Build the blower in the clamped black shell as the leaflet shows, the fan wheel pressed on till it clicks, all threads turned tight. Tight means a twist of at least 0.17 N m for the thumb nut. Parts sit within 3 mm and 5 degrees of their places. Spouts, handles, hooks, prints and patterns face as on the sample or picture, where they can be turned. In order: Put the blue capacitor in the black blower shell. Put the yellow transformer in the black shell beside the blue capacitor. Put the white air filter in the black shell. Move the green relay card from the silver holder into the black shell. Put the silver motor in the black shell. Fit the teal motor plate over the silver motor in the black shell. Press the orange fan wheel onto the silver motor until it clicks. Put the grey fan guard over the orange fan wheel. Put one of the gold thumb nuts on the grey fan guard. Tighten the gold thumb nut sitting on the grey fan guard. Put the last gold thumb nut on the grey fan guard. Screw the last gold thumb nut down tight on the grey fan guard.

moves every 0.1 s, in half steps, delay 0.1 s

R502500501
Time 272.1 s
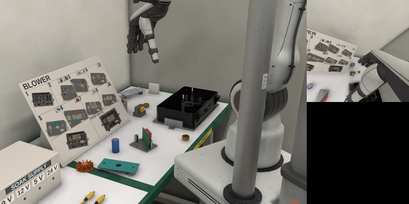C522 R491582560500600499447501585137t521485675i530648677m506649678r482650673l460647646e580501458

Ri499500500m500498500
Ri497500500m500473498r500485502l500497502
Ri494500500m501437479r501441491l502469509
Ri493500499m502424446r502417458l509424494
Rm503447440r503432425l510415454
Rm502479458r502470436l506448436
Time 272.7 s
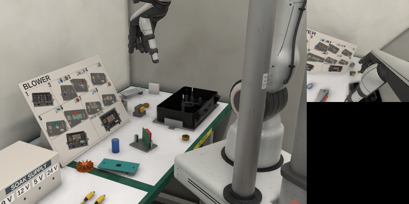C522 R491582560500600499448501585103t521484675i523645677m507572638r484572645l467586649e580501458

Rm501496484l501487452
Rm500498491r501500492l500500482
Ri500501500m500500494r501500497l501501492
R495494495499496502500t500506501i500496500l501501495
R489486487497490503500t500511501i500490500
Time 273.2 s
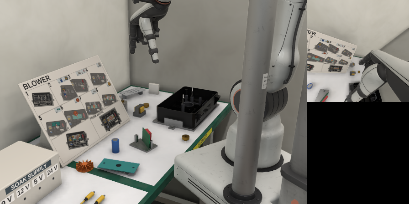C522 R491582559500600499446501584095t521486676i522642678m509562606r486557594l470555586e580501458

R475494470496480507500t500514501i500488500
R458514451493468510500t500513500i500489500
R449540438489462511500t500512500i500488500
R448560434486458513500t500512500i500488500
R453576437486458513500t500513500i500489500
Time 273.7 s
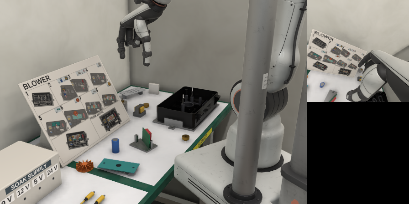C522 R480587547494600492426501568066t522505677i522623678m509562606r486557594l470555585e579501460

R458586441484460512500t500512500i500488500
R466596445484462512500t500510500i500488500
R472602453485466510500t500510500i500488500
R478608461485468508500t500510500i500488500
R484612469486472506500t500510500i500495500
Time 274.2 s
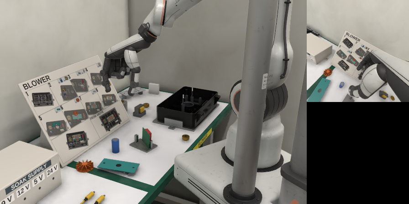C522 R469614530493597475406501533037t522525677i522603678m509562606r486557594l470555585e566500474

R490610476488476505500t500510500i499495500
R494604484490480506500t500503500i500493499m500500499r500500499
R496586491493484504500t501514497i502481496m500500496r500501496l500501497
R499562496495490503500t500502500i499500500m500499500r499500500l501500500
R502544499498494501500t500509499i500495499m500500499r500500499l501500499
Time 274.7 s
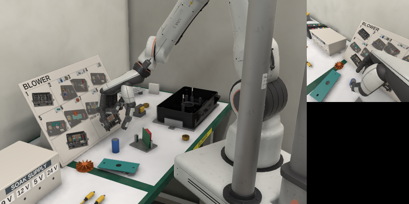C522 R467638526495594467401501516016t522538675i523588676m509562603r486557592l470556583e549505494

R504530499t499495502i498510502m500500502r500500502l500500502
R502516499499500502500t499496501i499506501l500500501
R502506499m500500502
hold
hold
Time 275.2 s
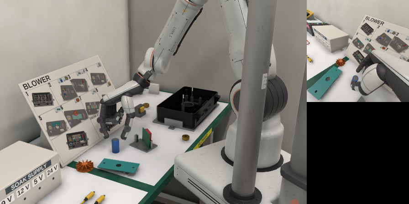C522 R467644526495594466401500514024t521535677i521598678m509562606r486557593l470555585e547507497

hold
hold
R502498499
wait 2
R502510501
R502522501
R500526500498500499500
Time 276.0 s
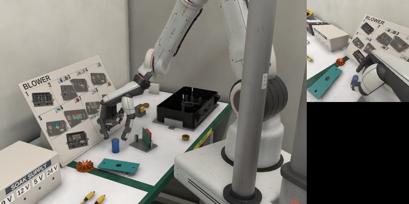C522 R467646526495594466401500514024t521534677i521598678m509562606r486557593l470555585e546508499

R500518500
R502508501
hold
R502498501
hold
Rt501505500i500496500
Rt501508500i500494500
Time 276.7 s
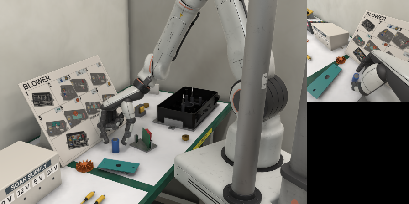C522 R467649526495594465401500514024t521535677i521598678m509562606r486557594l470555585e544509501

Rt500507500i500494500
Rt500506500i500494500
Rt499504500i500494500
Rt500505500i500494500
Rt500501500i500498500
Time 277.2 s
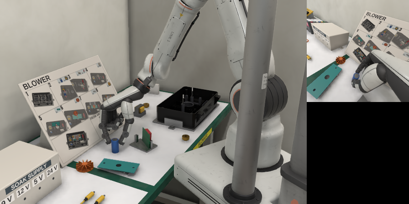C522 R467649526495594465401500514010t521544677i522589679m509562606r486557594l470555585e544509501

Rt501507498i501493498m500500498r500500499l500500499
Rt501513496i502486496m500499495r500500496l501500496
Rt502518494i503482494
R502496499m500500495r500500496l501501496
R502484499t502518495i503482494m500500495r500500496l501501496
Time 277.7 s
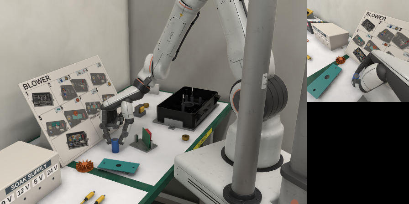C522 R467649526495594465401500514007t521546676i522587678m509561601r486557590l470556581e544509500

R503468503r500500496
R512448518500494500500m500500496r500501496l500501497
R523434538500486500500m500500496r499501496l500501497
R540432565500478500500
R557442585498474499500m500500496r499501496l500501497
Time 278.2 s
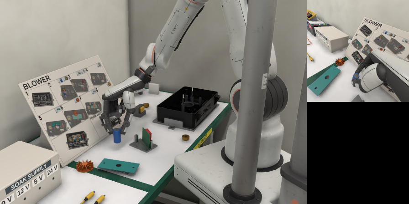C522 R470637532497594466400500507007t521546676i522587678m509562594r486558583l470558576e550507498

R571456595498472499500
R579466595499472498500m500501497r500502498l500501498
R587476591499470498500
R594482587499470498500m500502498r500502499l500501499
R600488580499470498500
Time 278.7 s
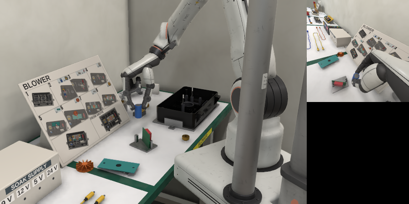C522 R491626557505594466402499481008t521546676i522587678m509563590r486559580l469559573e553512512

R604492575499470498500
R608500567499470496500
R612506560499470496500
R614514553499470498500
R610520545497470497500
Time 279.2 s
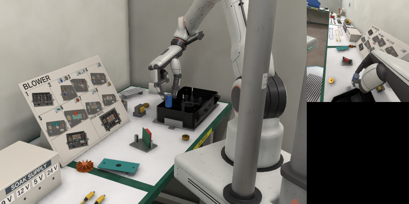C522 R521626576514594470410499456009t521546676i522587678m509564589r486560580l469560572e559521527

R591530532497476495500
R564534518499482496500
R537534508
R514528502501494498500
R502516499
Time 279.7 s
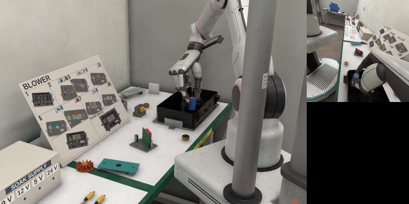C522 R539634583519594471419499442009t521546676i522587678m509564589r486560580l469560572e562528535

R501504498
hold
hold
R499496496
R495498495
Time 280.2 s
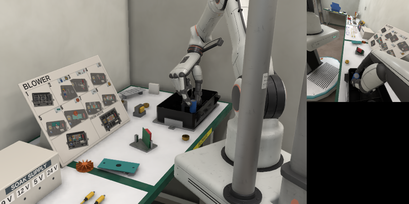C522 R539635583520594472419499441009t521546676i522587678m509564589r486560580l469560572e561528535

R497510497
R499522498
R501522498
R501518498
hold
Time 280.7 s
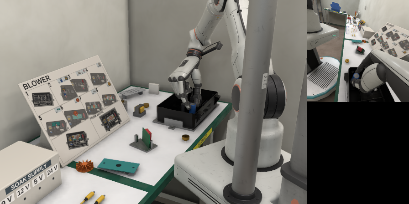C522 R538640583520594472419499441009t521546676i522587678m509564589r486560580l469560572e561530536

hold
R501498498
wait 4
R499498498
hold
hold
